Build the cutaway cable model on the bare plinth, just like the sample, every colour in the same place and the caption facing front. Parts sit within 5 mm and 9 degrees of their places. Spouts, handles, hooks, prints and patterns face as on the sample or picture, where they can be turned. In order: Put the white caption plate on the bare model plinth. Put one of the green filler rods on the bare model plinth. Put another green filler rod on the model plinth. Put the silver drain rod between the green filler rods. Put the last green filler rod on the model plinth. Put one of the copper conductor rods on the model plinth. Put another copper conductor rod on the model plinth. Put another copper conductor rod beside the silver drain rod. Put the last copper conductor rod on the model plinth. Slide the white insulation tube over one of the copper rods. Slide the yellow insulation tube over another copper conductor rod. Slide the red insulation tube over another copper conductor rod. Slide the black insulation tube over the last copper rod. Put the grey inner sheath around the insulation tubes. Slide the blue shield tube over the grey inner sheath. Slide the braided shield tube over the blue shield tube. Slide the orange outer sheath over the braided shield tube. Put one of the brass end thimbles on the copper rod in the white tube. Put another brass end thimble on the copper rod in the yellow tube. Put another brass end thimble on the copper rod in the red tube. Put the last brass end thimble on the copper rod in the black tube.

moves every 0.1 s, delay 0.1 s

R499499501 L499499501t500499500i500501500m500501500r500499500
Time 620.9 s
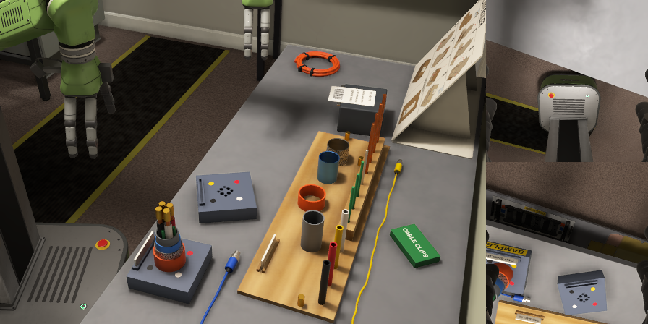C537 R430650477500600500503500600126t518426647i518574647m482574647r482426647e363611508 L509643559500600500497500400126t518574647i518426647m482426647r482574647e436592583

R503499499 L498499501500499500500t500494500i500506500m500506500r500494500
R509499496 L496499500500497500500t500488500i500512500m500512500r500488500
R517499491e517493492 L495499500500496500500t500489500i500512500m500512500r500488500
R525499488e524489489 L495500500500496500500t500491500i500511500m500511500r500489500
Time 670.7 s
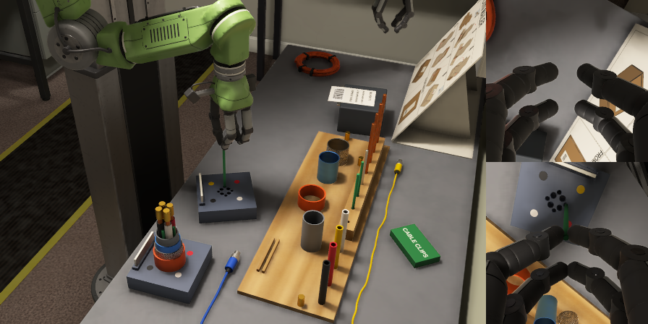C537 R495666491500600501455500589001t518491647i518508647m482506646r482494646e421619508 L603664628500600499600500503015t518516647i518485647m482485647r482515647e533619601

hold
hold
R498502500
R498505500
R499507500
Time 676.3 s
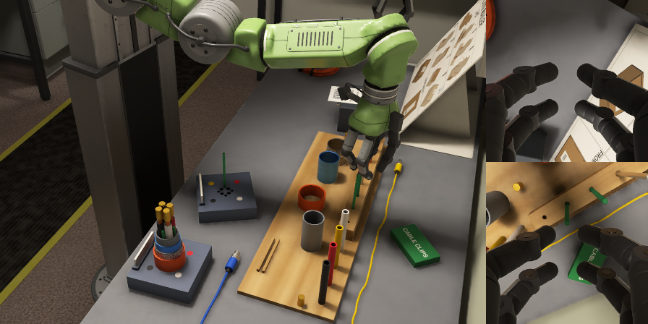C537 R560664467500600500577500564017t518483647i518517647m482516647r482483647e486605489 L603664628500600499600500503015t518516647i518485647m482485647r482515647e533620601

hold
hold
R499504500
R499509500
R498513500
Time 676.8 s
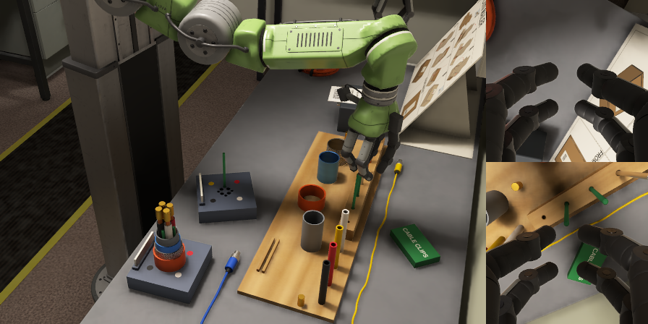C537 R560665467500600500577500564017t518483647i518517647m482516647r482483647e486606489 L603664628500600499600500503015t518516647i518485647m482485647r482515647e533619601

R498514500
R498512500
R499508500
R499504499
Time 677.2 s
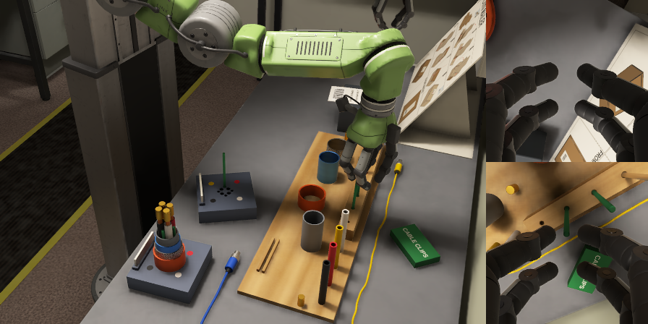C537 R560670467500600500577500564017t518483647i518517647m482516647r482483647e486607489 L603664628500600499600500503015t518516647i518485647m482485647r482515647e533619601

hold
R498499500
hold
Rt500503500i500496500m500497500r500503500
Rt500505500i500494500m500495500r500505500
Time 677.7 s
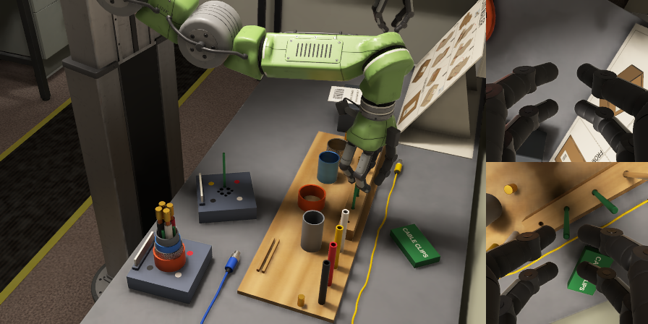C537 R560671467500600500577500564017t518483647i518517647m482516647r482483647e486608489 L603664628500600499600500503015t518516647i518485647m482485647r482515647e533619601

Rt500505500i500494499r500505500
Rt500505500i500494499m500495500r500505500
Rt500505500i500494500m500495500r500505500
Rt500505500i500495500m500495500r500505500
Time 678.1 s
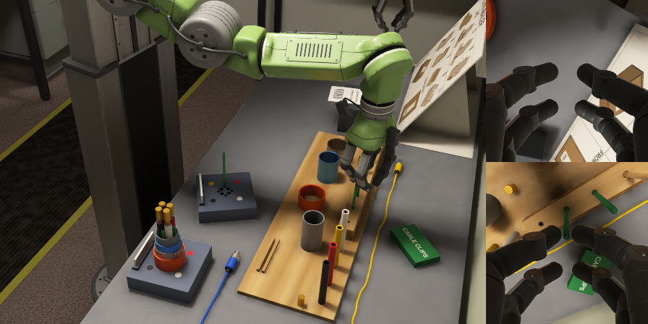C537 R560671467500600500577500564007t518488647i518512647m482512647r482488647e486608489 L603664628500600499600500503015t518516647i518485647m482485647r482515647e533619601

Rt500501500i500499500m500495500r500505500
Rt500502499i500497498m500499499r500502499
Rt500504498i500493497m500497498r500503498
R499496500i500494498r500503498
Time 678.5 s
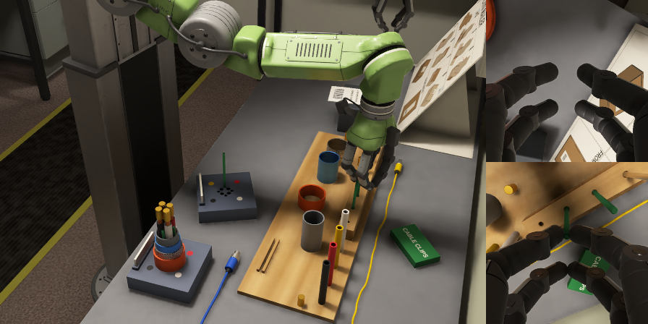C537 R560671467500600500577500564003t518491647i518509647m482507647r482493647e486608489 L603664628500600499600500503015t518516647i518485647m482485647r482515647e533619601

R499492500t500505498i500494498
R498484500m500497499r500503499
R498478499i500494498
R495473500
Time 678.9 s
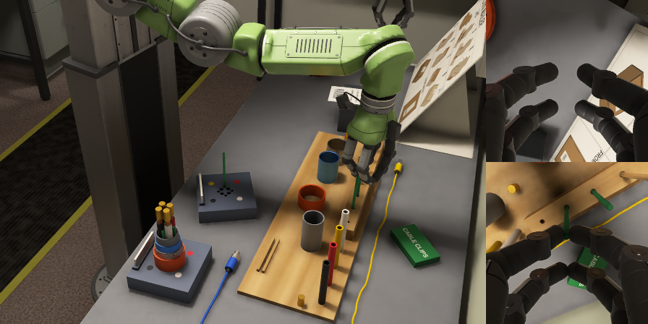C537 R560667467501600500577500564002t518491647i518509647m482507646r482493646e486607490 L603664628500600499600500503015t518516647i518485647m482485647r482515647e533619601

R489474501500499500500
R480481503500497501500
R470490504501495501500
R459497505501493500500
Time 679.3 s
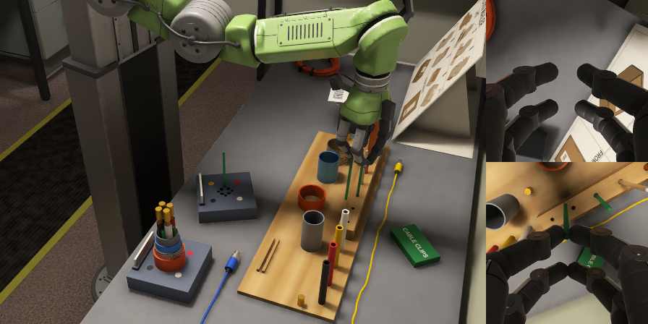C537 R555658468500600500575500566002t518491647i518509647m482507646r482493646e482605490 L603664628500600499600500503015t518516647i518485647m482485647r482515647e533619601

R451499506500491500500
R446500507500491501500e457514512
R445500508500491501500e456512513
R445501508500491501500e455509514
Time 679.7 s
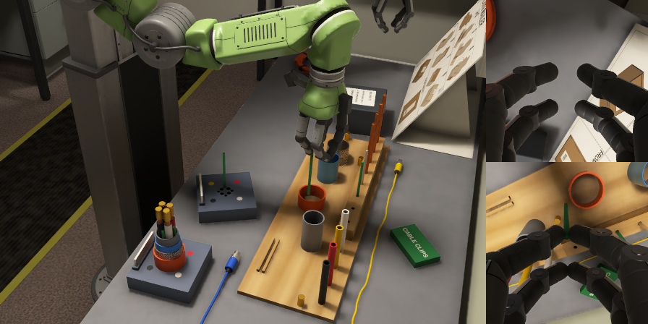C537 R538657470501600500568500574002t518491647i518509647m482507646r482493646e465611495 L603664628500600499600500503015t518516647i518485647m482485647r482515647e533620601

R446500508501490501500e455506515
R447501507501491501500
R449501507500491501500
R455501506500492501500
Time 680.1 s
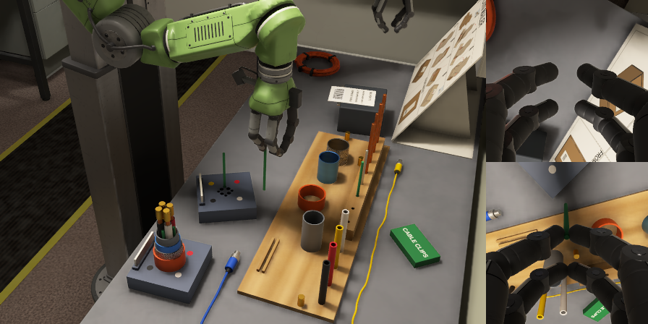C537 R513657474501600500556499583002t518491647i518509647m482507646r482493646e445614501 L603664628500600499600500503015t518516647i518485647m482485647r482515647e533619601

R463502505500494501500
R472505504501496501500
R479507503501496501500
R486507501
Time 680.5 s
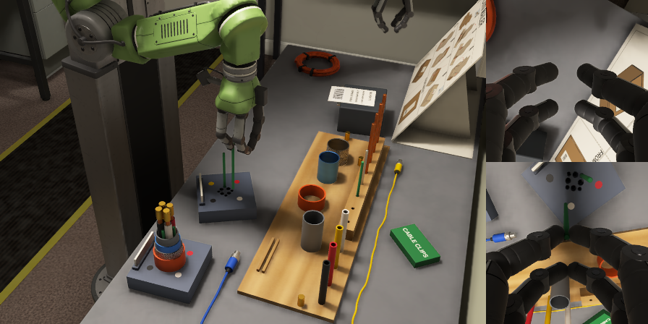C537 R499658476501600500549499587002t518491647i518509647m482507646r482493646e432614507 L603664628500600499600500503015t518516647i518485647m482485647r482515647e533619601

R491507500
R495504500
R497502500
hold
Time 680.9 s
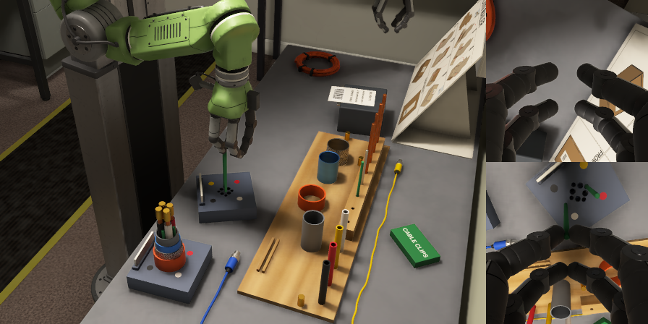C537 R496660476500600500548500588002t518491647i518509647m482507646r482493646e428615509 L603664628500600499600500503015t518516647i518485647m482485647r482515647e533619601

hold
hold
R498502503499499500500
R498505505
R499506506
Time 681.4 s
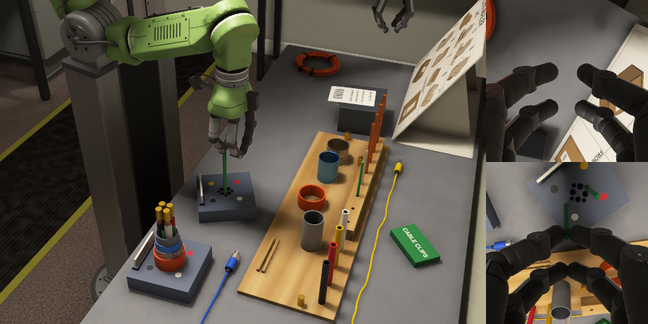C537 R496661476500600500548500588002t518491647i518509647m482507646r482493646e428615509 L603664628500600499600500503015t518516647i518485647m482485647r482515647e533619601

R499505506
R499506504
R498506501
R498505500
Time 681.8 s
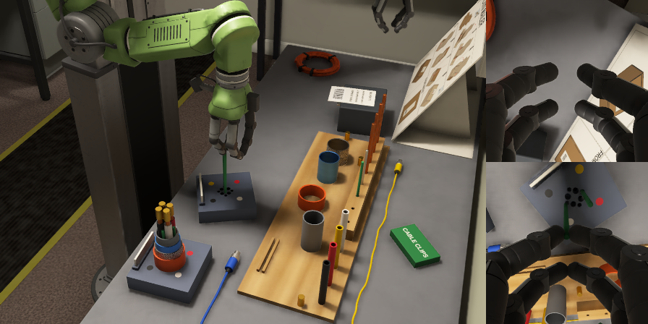C537 R496664479500600499547501588002t518491647i518509647m482507646r482493646e427616509 L603664628500600499600500503015t518516647i518485647m482485647r482515647e533619601

R498505500
R499504500
R499504499
hold
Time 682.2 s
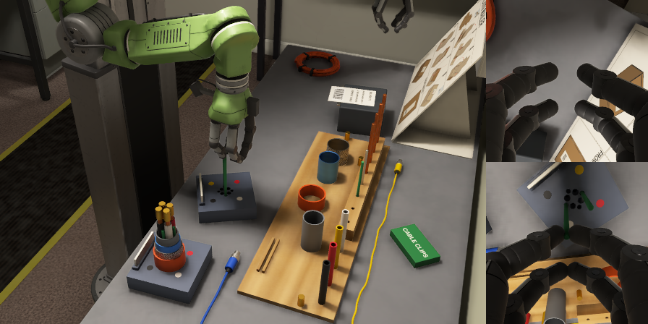C537 R496666479500600500547500588002t518491647i518509647m482507646r482493646e426616509 L603664628500600499600500503015t518516647i518485647m482485647r482515647e533619601

hold
hold
R498502500
R498505499
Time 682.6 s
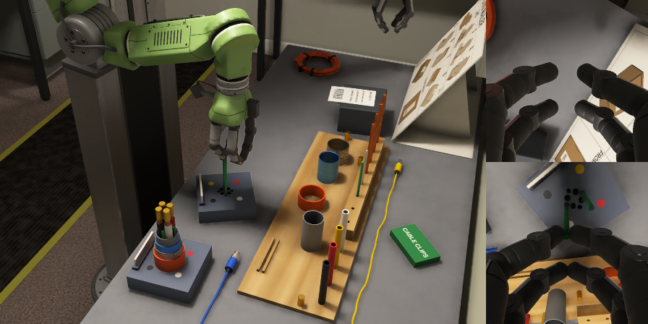C537 R496667479500600500547500588002t518491647i518509647m482507646r482493646e426617509 L603664628500600499600500503015t518516647i518485647m482485647r482515647e533619601

R498506499
R498507499
R498508500
R498508500
